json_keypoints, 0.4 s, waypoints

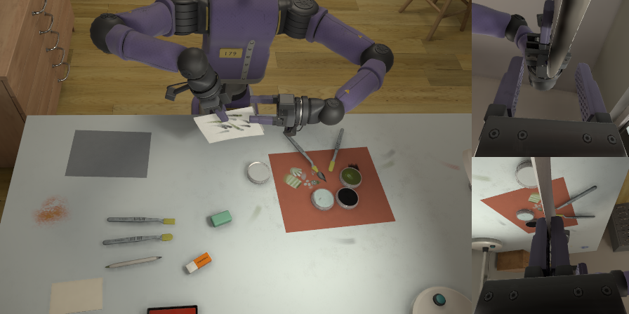R 360 -63 186, 5 42 -91, -99 12 1, 2. L 368 7 218, -12 -99 -9, 99 -12 0, 50. Camera 983 -156 958, -54 12 -83, 8 99 9
{"right": {"points": [354.3, -113.6, 294.9, 370.9, -64.5, 186.1, 349.2, -61.8, 186.2]}, "left": {"points": [382.6, 125.7, 229.0, 402.6, 2.8, 218.3, 333.1, 11.4, 218.6]}}

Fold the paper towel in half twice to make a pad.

{"right": {"points": [354.2, -113.5, 294.8, 372.6, -64.7, 186.0, 347.0, -61.6, 186.1]}, "left": {"points": [380.8, 111.3, 222.8, 400.9, -11.6, 212.0, 331.5, -3.1, 211.9]}}
